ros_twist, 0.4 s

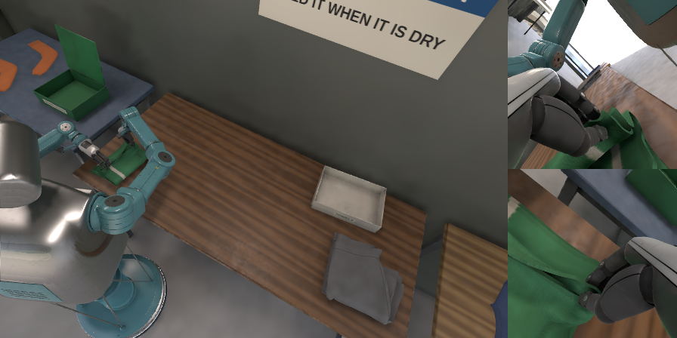R 575 -45 67, -14 -21 -97, 52 81 -25, 0, tips 17 45 121, 20 58 125, 4 55 124. L 429 33 68, -25 -50 -83, 38 74 -56, 1, tips 16 -42 122, 20 -58 126, 2 -57 125. Base. Camera -272 -606 1166, 58 -4 -81, 7 -99 10

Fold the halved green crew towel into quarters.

right_twist: {linear: {x: 0.021, y: 0.051, z: -0.038}, angular: {x: -0.10, y: 0.07, z: -0.02}}
right_gripper: {position: 0.000}
right_thumb: {thumb_x: 0.000, thumb_y: 0.000, thumb_z: 0.000}
right_index: {index_x: 0.000, index_y: 0.000, index_z: 0.000}
right_middle: {middle_x: 0.000, middle_y: 0.000, middle_z: 0.000}
left_twist: {linear: {x: 0.025, y: 0.050, z: -0.037}, angular: {x: -0.18, y: 0.09, z: 0.00}}
left_gripper: {position: 0.000}
left_thumb: {thumb_x: 0.000, thumb_y: 0.000, thumb_z: 0.000}
left_index: {index_x: 0.000, index_y: 0.000, index_z: 0.000}
left_middle: {middle_x: 0.000, middle_y: 0.000, middle_z: 0.000}
cmd_vel: {linear: {x: 0.000, y: 0.000}, angular: {z: 0.000}}
